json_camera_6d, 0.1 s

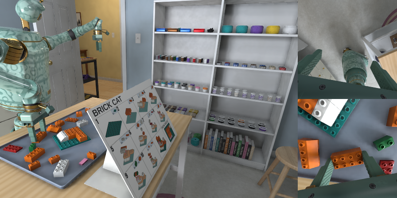R -489 160 813, -2 94 33, -2 33 -94, 62. L -419 -415 1535, -3 94 34, 42 32 -85, 110. Base. Camera 462, 2 -94 -34
{"right": {"position": [-0.489, 0.160, 0.813], "rotation": [1.000, 0.026, -0.007, -0.015, 0.334, -0.942], "gripper": 0.062}, "left": {"position": [-0.419, -0.415, 1.535], "rotation": [0.908, -0.116, 0.403, 0.419, 0.320, -0.850], "gripper": 0.110}, "base": [0.000, 0.000, 0.000]}

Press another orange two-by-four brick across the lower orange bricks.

{"right": {"position": [-0.485, 0.150, 0.811], "rotation": [0.999, 0.029, -0.015, -0.024, 0.334, -0.942], "gripper": 0.052}, "left": {"position": [-0.419, -0.415, 1.535], "rotation": [0.908, -0.116, 0.403, 0.418, 0.320, -0.850], "gripper": 0.110}, "base": [0.000, 0.000, 0.000]}
